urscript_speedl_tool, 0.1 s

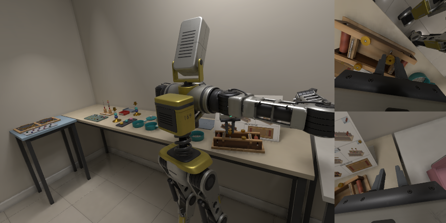R 650 374 813, 45 70 55, 78 0 -63, 29. L 330 475 956, 0 100 0, -99 0 12, 24. Base. Camera 592, -3 31 95, 99 11 0

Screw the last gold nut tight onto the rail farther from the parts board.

speedl(in_tool([0.000, 0.000, 0.000, 0.00, 0.00, 0.00]), a=5) # right
rq_move(188) # right
speedl(in_tool([0.046, 0.002, 0.040, 0.00, 0.00, 0.00]), a=5) # left
rq_move(252) # left
set_base([0.000, 0.000, 0.00])
